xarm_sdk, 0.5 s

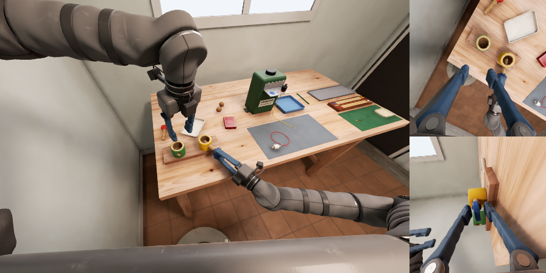R 433 -79 56, 77 64 -5, 2 -9 -100, 29. L 401 61 247, 11 13 -99, 62 -78 -3, 42. Camera 97 -3 573, 65 -3 -76, -4 -100 0
right.set_servo_cartesian([433.3, -79.3, 55.6, -92.6, -4.9, -50.2])
right.set_gripper_position(200)
left.set_servo_cartesian([401.2, 60.9, 247.0, -178.3, -9.6, 38.1])
left.set_gripper_position(289)

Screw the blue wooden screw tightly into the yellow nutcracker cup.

right.set_servo_cartesian([433.6, -79.2, 56.3, -98.5, -74.0, -42.6])
right.set_gripper_position(385)
left.set_servo_cartesian([401.2, 60.9, 247.0, -178.4, -9.6, 38.2])
